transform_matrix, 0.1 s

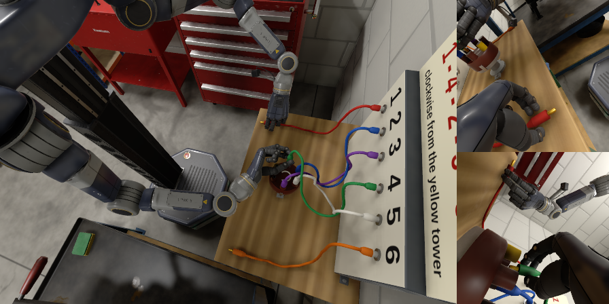R 565 13 954, 91 41 -5, -40 91 11, 8, tips 13 34 124, 31 55 126, 10 61 127, -10 43 56, -22 41 51. L 468 214 816, -8 -1 -100, -9 100 -1, 27, tips 15 -26 124, 24 -68 125, 7 -67 126, -10 -40 66, -21 -39 59. Base. Camera 546 -274 1586, -24 37 -90, 95 30 -13
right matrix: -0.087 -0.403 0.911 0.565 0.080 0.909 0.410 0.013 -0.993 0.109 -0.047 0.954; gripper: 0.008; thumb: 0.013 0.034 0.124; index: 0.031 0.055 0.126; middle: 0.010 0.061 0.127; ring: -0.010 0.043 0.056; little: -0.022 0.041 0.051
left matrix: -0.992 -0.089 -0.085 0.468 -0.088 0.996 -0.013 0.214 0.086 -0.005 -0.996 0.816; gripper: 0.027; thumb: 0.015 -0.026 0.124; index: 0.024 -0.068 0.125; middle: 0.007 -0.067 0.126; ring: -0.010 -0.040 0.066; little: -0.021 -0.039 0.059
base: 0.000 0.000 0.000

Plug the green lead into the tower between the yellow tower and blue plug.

right matrix: -0.086 -0.404 0.911 0.565 0.078 0.908 0.411 0.013 -0.993 0.107 -0.047 0.954; gripper: 0.000; thumb: 0.020 0.073 0.105; index: 0.020 0.037 0.117; middle: 0.005 0.040 0.115; ring: -0.011 0.043 0.056
left matrix: -0.992 -0.088 -0.088 0.468 -0.088 0.996 -0.008 0.215 0.088 0.000 -0.996 0.813; gripper: 0.029; thumb: 0.015 -0.025 0.125; middle: 0.007 -0.073 0.127; little: -0.021 -0.039 0.060
